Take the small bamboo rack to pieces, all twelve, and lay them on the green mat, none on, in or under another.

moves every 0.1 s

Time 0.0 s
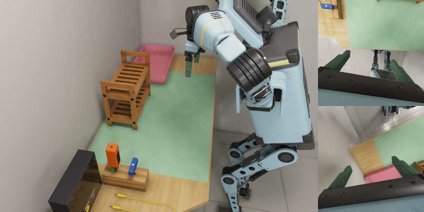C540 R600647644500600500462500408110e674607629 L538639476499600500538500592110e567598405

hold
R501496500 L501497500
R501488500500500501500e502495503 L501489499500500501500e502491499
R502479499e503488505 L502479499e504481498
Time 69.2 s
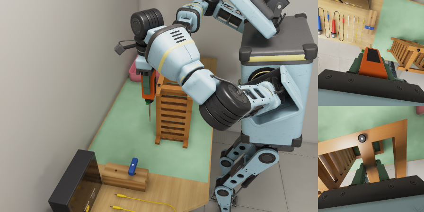C540 R528672521500600500518500598030e567609588 L495625419500600499520501598042e544602371

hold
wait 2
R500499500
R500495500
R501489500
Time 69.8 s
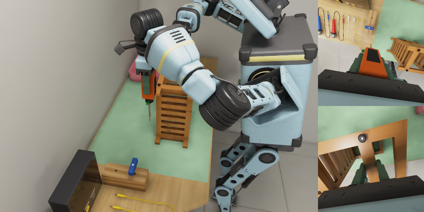C540 R528671522500600501518499598030e567609588 L495625419500600499520501598042e544602371

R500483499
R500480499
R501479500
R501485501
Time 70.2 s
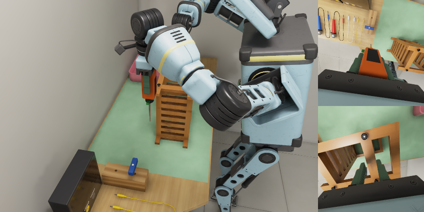C540 R528662521500600500518500598027e569606587 L495625419500600499520501598042e544602371

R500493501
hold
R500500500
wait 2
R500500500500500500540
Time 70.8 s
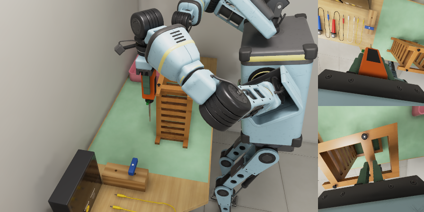C540 R528662521500600500518500598012e569605587 L495625419500600499520501598042e544602371

R500500500500500500540
R500500500500500500538
hold
hold
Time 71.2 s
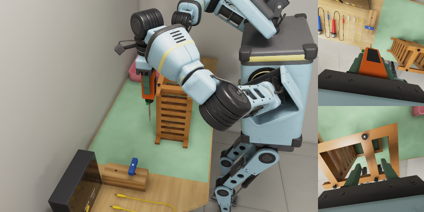C540 R528662521500600500518500598055e569605587 L495625419500600499520501598042e544602371

hold
R500503500
R500508500
R500515500
R500519500
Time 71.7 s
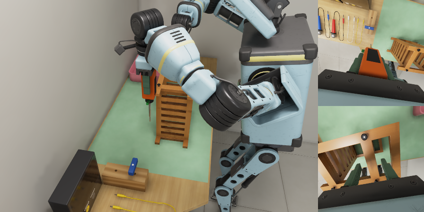C540 R528665521500600500518500598055e568607587 L495625419500600499520501598042e544602371

R500519500
R500516500
R500510500
hold
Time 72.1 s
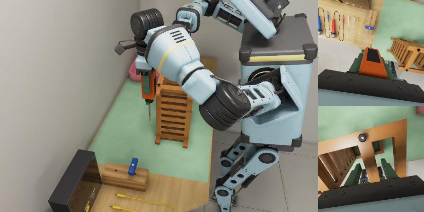C540 R528672521500600500518500598055e567610588 L495625419500600499520501598042e544602371

hold
R501500500500500500460
R501500500500500500460
R500500501500500500463
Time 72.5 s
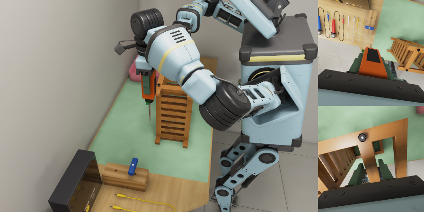C540 R528672521500600500518500598034e567610588 L495625419500600499520501598042e544602371

hold
hold
hold
hold
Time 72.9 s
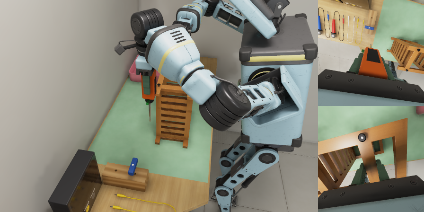C540 R528672521500600500518500598030e567610588 L495625419500600499520501598042e544602371

hold
R500499500
R500496500
R500492500
R500489499
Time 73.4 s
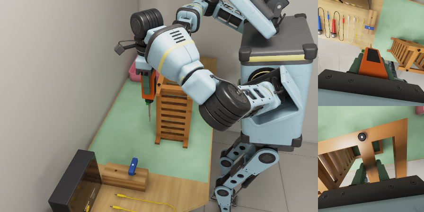C540 R528671522500600501518499598030e567609588 L495625419500600499520501598042e544602371

R500489499
R500491500
hold
hold
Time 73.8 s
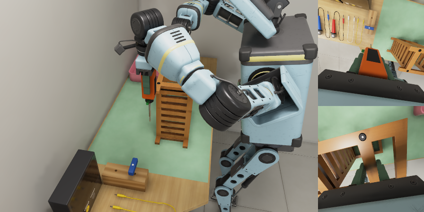C540 R528668521500600501518499598030e568608587 L495625419500600499520501598042e544602371

hold
R501493499498500500500
R501487500
R501482506499497501500
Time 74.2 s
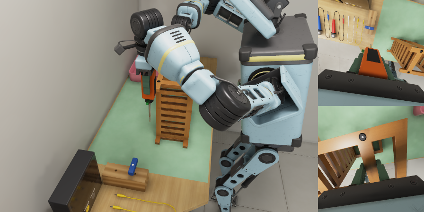C540 R528665522500600500517500599030e568607588 L495625419500600499520501598042e544602371

R502483514499493501500
R504489525499489500500
R506496534499486500500
R507499539499484500500
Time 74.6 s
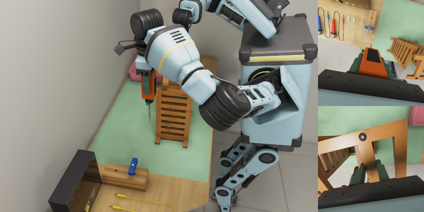C540 R530662534500600500498500600030e573607595 L495625419500600499520501598042e544602370

R507498539499483500500e522506527
R507498539499483500500e523505525
R507498539499483500500
R507499539499483500500
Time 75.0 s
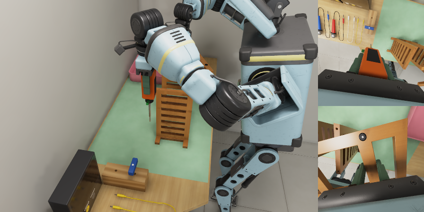C540 R532662551500600500471500596030e583611607 L495625419500600499520501598042e544602370

R506498539499483500500
R506498540499483500500
R507498540499483500500
R507498539499483500500
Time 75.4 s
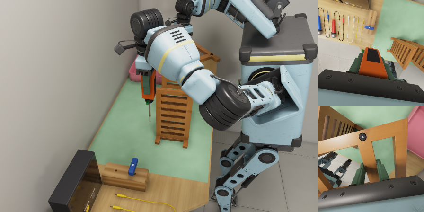C540 R535662566500600500450500586030e594615616 L495625419500600499520501598042e544602370

R507498539500483500500e522505513
R507498539500483500500e522505512
R506498539499483500500e522506511
R507498539499483500500e520506509
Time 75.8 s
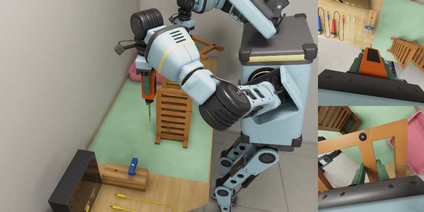C540 R537661585499600499426500567030e604618622 L495625419500600499520501598042e544602370

R507498540500483499500e519505508
R507499540500483499500e517506507
R507499539499483500500e516506506
R507498539500483500500e515504505
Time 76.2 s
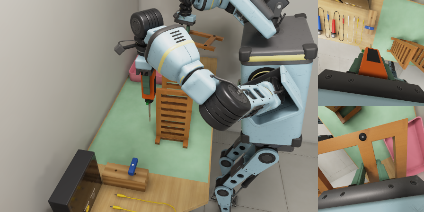C540 R540662603499600499411499545030e612621625 L495625419500600499520501598042e544602371

R507499539500483499500e512504504
R506505537500483499500e510505503
R505514534500485500500
R504528522500490500500
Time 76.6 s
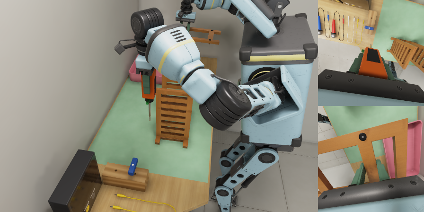C540 R542666618498600499403498522030e619624627 L495624419500600499520501598042e544601370

R502543509500495498500
R500546500
R500546497
R500547497
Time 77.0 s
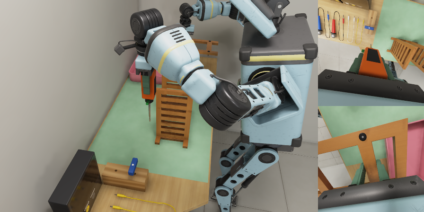C540 R542685619499600499402499520030e620631628 L495625419500600499520501598042e544601370

R500547497e495511500
R500547498e494510499
R500546497
R500545497
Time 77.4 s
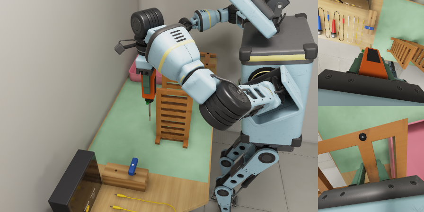C540 R542708618499600499402499520030e618636628 L495624419500600499520501598042e544601370

R501547497
R501547498
R500546498
R500545498
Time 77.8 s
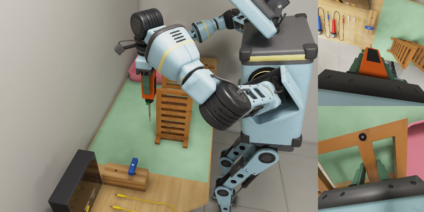C540 R542730617499600499402499520030e614644626 L495625419500600499520501598042e544601370

R500543498e484515494
R501535498
R501526498
R500519499
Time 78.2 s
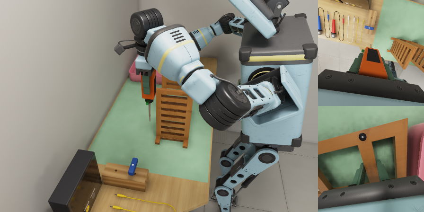C540 R542745616499600499402499520030e609650624 L495625419500600499520501598042e544602371

R501516500
R501513500
R501510500
R501505499
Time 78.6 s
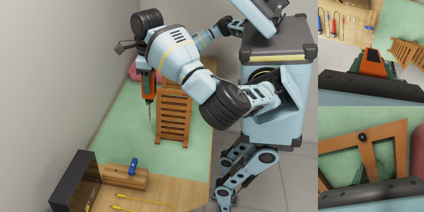C540 R542750617500600499402500520030e607653623 L495625419500600499520501598042e544602370

hold
R500499500
hold
R500501500501501501516
hold
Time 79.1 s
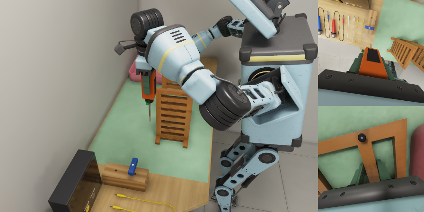C540 R542751616500600500402500520041e606654622 L495625419500600499520501598042e544602371

hold
hold
R501500500
R501493500
R501483500500500500540
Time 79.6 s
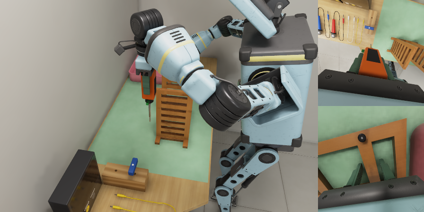C540 R542750616500600500402500520046e607653623 L495625419500600499520501598042e544602371

R500468500499501499540
R501458498496502498540
R500456492492506495540
R500462483488510492535
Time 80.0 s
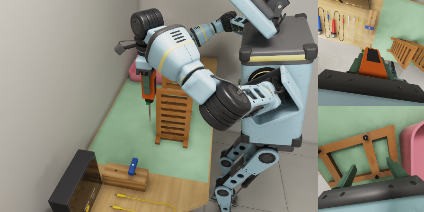C540 R542734615503600494403505525090e610647625 L495625419500600499520501598042e544602371

R498472471484513489500e488493497
R498480461481515487500e483498495
R497482457480516486500
R496482457480517487500
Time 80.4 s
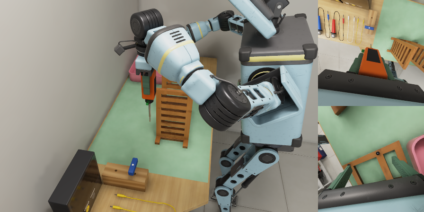C540 R542724600517593467414530540110e605646623 L495625419500600499520501598042e544602371

R496482457480517487500
R497482458480516487500
R495481458480516487500
R495482459480517487500
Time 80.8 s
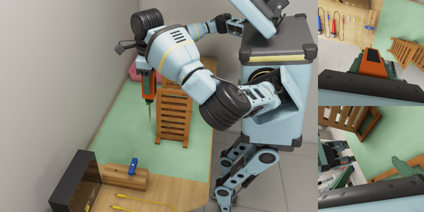C540 R540717583522577440431555546110e601650621 L495625419500600499520501598042e544602371

R494482459480516487500
R494481460480516487500e499509497
R494481462480517487500e502509499
R494481463480517487500
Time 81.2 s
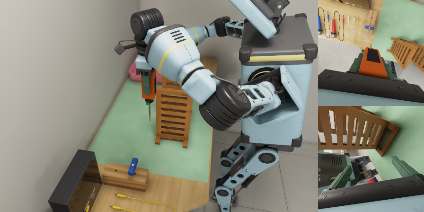C540 R537708566517552416456580541110e601654620 L495625419500600499520501598042e544602370

R493482463480517487500
R492480465480517487500
R493482466480516487500
R492483467480516488500
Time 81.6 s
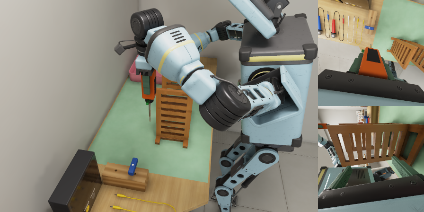C540 R534700550501523403482596522110e604660620 L495625419500600499520501598042e544602371

R493484470483514490500
R494487475487511491500
R495493480492507495500
R497497483496503498500e496504497
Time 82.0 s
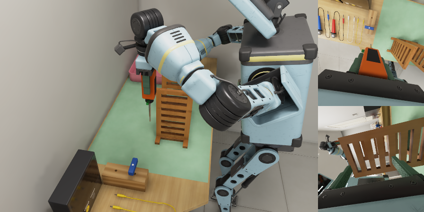C540 R531694537484501401500600501110e607666619 L495625419500600499520501598042e544602371

R498499489
hold
hold
hold
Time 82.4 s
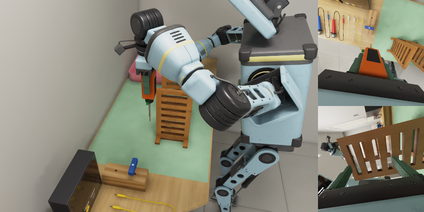C540 R531694534483500401500600500110e605666618 L495625419500600499520501598042e544602371

hold
R499501492
R497501484500501500500
R497501479
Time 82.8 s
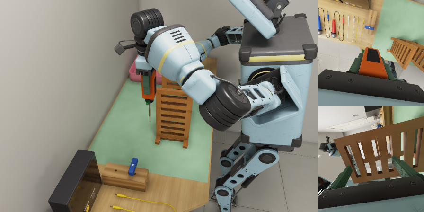C540 R530694529483500402500600500110e604667617 L495625419500600499520501598042e544602371

R496501478
R496501479
R497500482
R497500484
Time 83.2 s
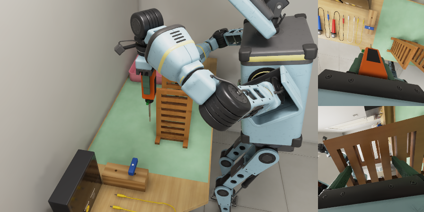C540 R528694521483500402500600500110e600669614 L495625419500600499520501598042e544602371

R498500486
R499500492
hold
hold
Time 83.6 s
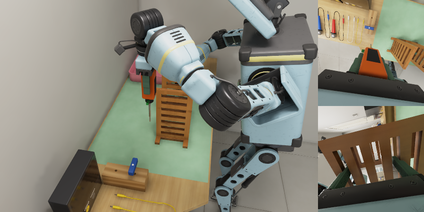C540 R528694518483500402500600500110e599670613 L495625419500600499520501598042e544602371

R500499500500500500460
R500499500500500500460
R500500500500500500464
hold
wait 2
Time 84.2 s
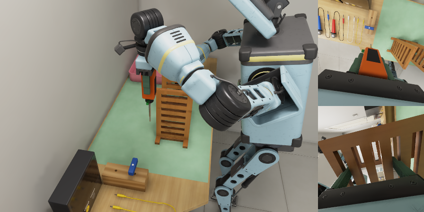C540 R528694518482500402500600500102e599670613 L495625419500600499520501598042e544602371

R500495496503500500500
R500490496506501499500
R504483510509501498500
R510480528511502498500
